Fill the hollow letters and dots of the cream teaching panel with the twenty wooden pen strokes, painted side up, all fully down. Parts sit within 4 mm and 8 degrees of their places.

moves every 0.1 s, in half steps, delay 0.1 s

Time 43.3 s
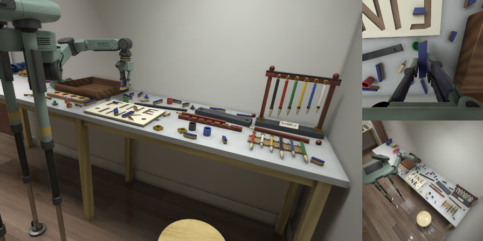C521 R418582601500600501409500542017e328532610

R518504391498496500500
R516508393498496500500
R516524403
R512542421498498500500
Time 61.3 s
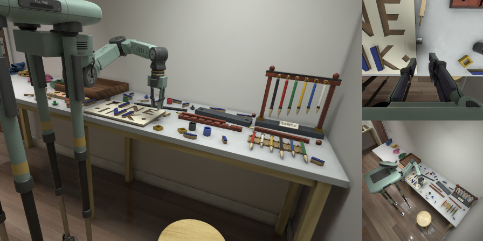C521 R478586520500600500593500462030e415524585

B508457500
B508458500
B507461500
B506463500
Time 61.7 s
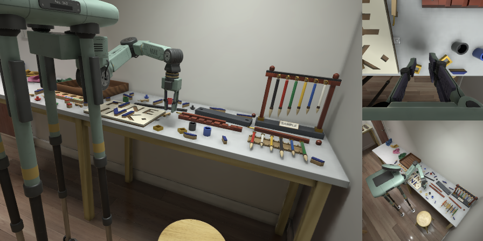C521 R495586513500600500593500462030e433524578

B505466500
B505469500
B505473500
B504477500
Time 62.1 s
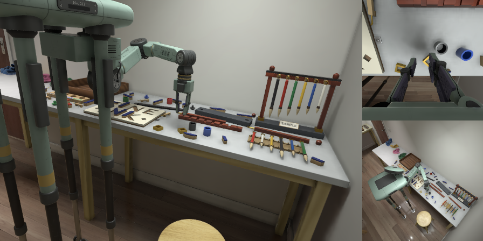C521 R509586507500600500593500462030e446524572

B503480500
B502484500
B502489500
B501494500
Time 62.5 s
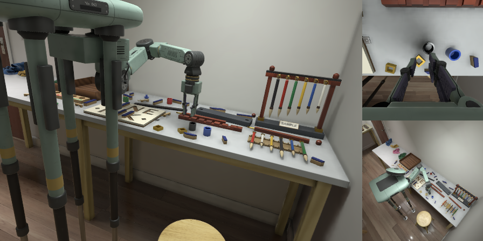C521 R517586503500600500593500462030e455524569

hold
hold
R509500494500498500500
R521498486500494500500
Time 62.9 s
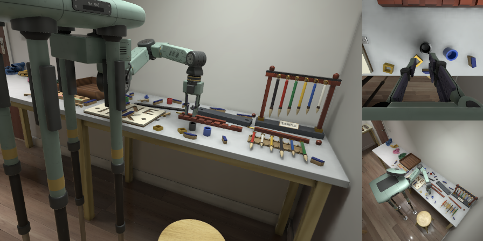C521 R518586503500600500593500462030e456524569

R542498474500488500500
R561500461500482500500
R577500452500478500500e589510463
R587500444500474500500e600528459
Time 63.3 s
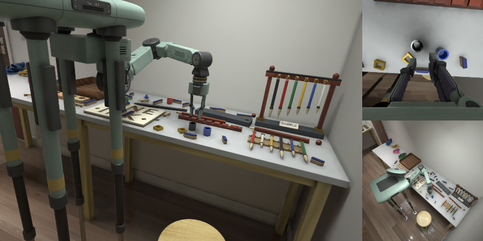C521 R526586498500600500595500470030e465522565

R589502443500472500500e596522450
R589502445500474498500e583504441
R586504446500474498500e576500438
R582510449500476498500
